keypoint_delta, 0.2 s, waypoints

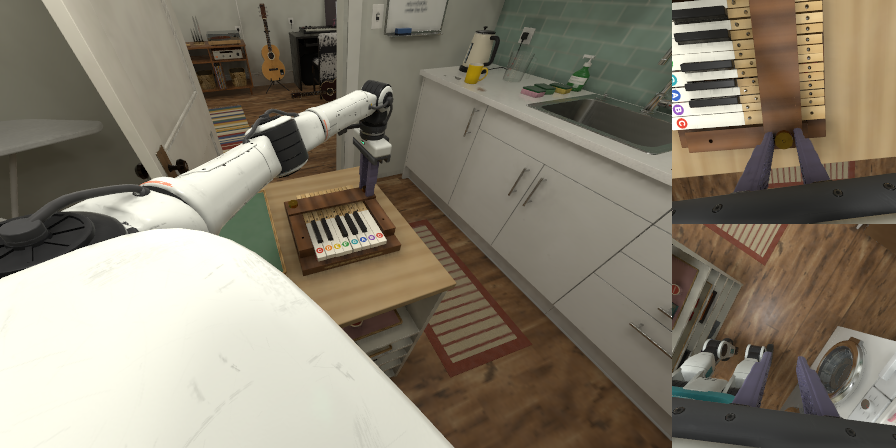R 372 271 -138, 0 100 1, 66 0 -75, 40. L 93 446 616, 0 100 0, -37 0 93, 32. Base. Head 48 44. Camera 1346, 0 70 72, 100 0 0

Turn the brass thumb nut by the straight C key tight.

R501500499498499502498501502 L501499500516501472483501529 B500500500
